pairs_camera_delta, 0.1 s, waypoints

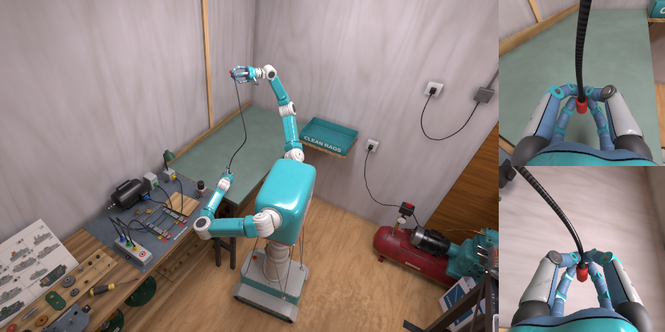R -87 -507 1595, -95 17 -26, -13 -98 -17, 14, tips 0 -10 122, 9 0 122, 0 18 124, -17 0 124. L -134 56 1871, 10 -31 94, 81 -52 -26, 14, tips 0 9 122, 10 0 122, 0 -18 124, -17 0 124. Base. Camera 2226, 4 -76 -65

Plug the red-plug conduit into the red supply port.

R: position x=+13 y=-10 z=+11 rotation rx=-2.1 ry=+6.6 rz=-5.9 grip=-14 thumb thumb_x=+0 thumb_y=+21 thumb_z=-14 index index_x=-28 index_y=+0 index_z=-23 middle middle_x=+0 middle_y=-37 middle_z=-26 ring ring_x=+37 ring_y=+0 ring_z=-27 | L: position x=-11 y=-3 z=-50 rotation rx=+2.3 ry=+0.0 rz=+0.0 grip=-13 thumb thumb_x=+0 thumb_y=-21 thumb_z=-15 index index_x=-30 index_y=+0 index_z=-24 middle middle_x=+0 middle_y=+37 middle_z=-27 ring ring_x=+38 ring_y=+0 ring_z=-29 | base forward=+0 left=+0 turn_left=+0.0
